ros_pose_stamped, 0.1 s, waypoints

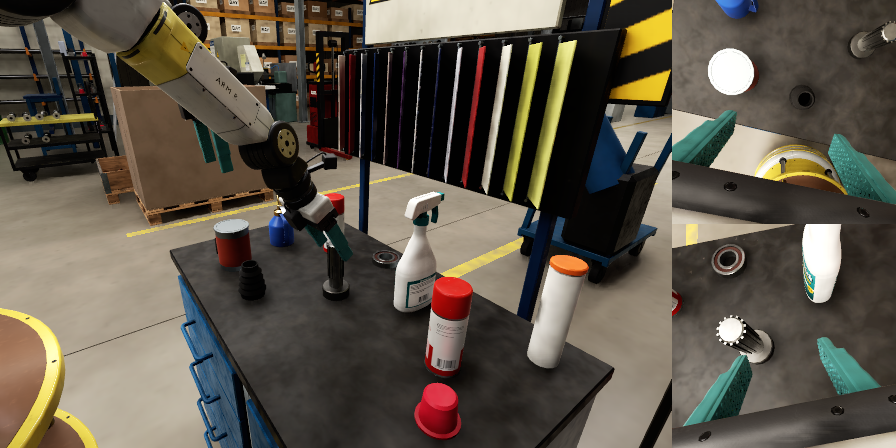R 767 23 175, 50 5 -86, 8 -100 0, 73. L 621 261 330, 12 0 -99, 1 -100 0, 101. Camera 389 -540 514, 52 76 -39, 82 -57 -1
right_pose: {position: {x: 0.7665, y: 0.0229, z: 0.1752}, orientation: {x: -0.964, y: -0.040, z: -0.261, w: 0.013}}
right_gripper: {position: 0.0727}
left_pose: {position: {x: 0.6214, y: 0.2610, z: 0.3300}, orientation: {x: -0.998, y: -0.007, z: -0.061, w: 0.002}}
left_gripper: {position: 0.1010}

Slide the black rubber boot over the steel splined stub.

right_pose: {position: {x: 0.7591, y: -0.0294, z: 0.1674}, orientation: {x: -0.966, y: -0.051, z: -0.255, w: 0.014}}
right_gripper: {position: 0.0767}
left_pose: {position: {x: 0.6207, y: 0.2489, z: 0.2810}, orientation: {x: -0.994, y: -0.007, z: -0.109, w: 0.004}}
left_gripper: {position: 0.0966}
